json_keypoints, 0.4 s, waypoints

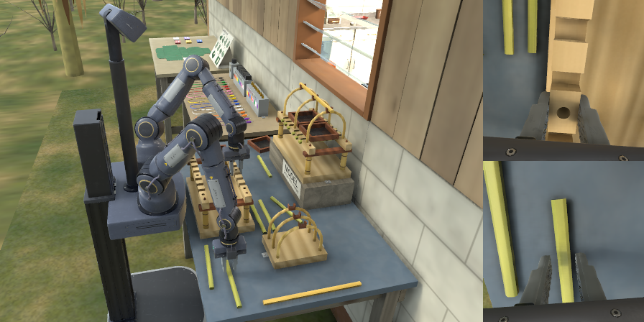R 283 -429 38, 0 0 -100, 100 0 0, 26. L 409 3 165, 0 0 -100, -100 0 0, 28. Base. Camera 53 -1481 1093, 22 84 -50, 97 -24 1
{"right": {"points": [282.7, -429.0, 158.4, 260.1, -429.0, 38.4, 305.9, -429.0, 38.5]}, "left": {"points": [408.9, 3.6, 285.2, 385.3, 3.0, 165.1, 433.0, 3.2, 165.2]}, "base": [0.0, 0.0, 0.000]}

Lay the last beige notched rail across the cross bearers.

{"left": {"points": [408.5, 3.3, 280.9, 398.7, 2.8, 160.9, 418.9, 2.8, 160.9]}, "base": [0.0, -0.2, 0.000]}
